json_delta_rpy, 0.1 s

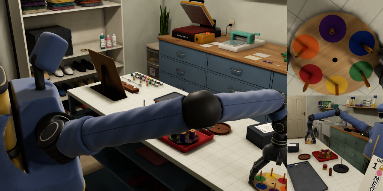R 847 -542 20, -1 0 -100, -72 69 1, 145, tips 0 -85 178, 15 83 179, -15 82 180. Camera -105 -1404 899, 38 84 -38, 91 -41 -2

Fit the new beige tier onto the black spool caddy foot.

{"arm": {"position": {"x": 0.5, "y": 0.1, "z": 13.5}, "grip": 0.86}}
